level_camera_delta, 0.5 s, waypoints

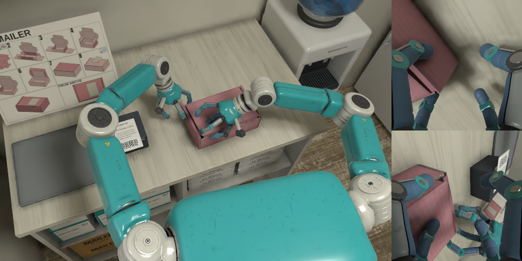R 56 930 592, -75 64 -15, -59 -55 59, 72, tips 0 -43 123, 43 0 123, 0 43 123, -41 0 123. L -38 991 696, 30 95 -7, -84 23 -50, 72, tips 0 43 123, 43 0 123, 0 -42 123, -43 0 123. Base. Camera 1901, 2 85 52, 100 -2 0

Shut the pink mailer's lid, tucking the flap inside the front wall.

R500506500494500497495t500504500i496500500m500496500r505500501 L499495501500500500496t500496500i496500500m500503500r504500500 B500500500
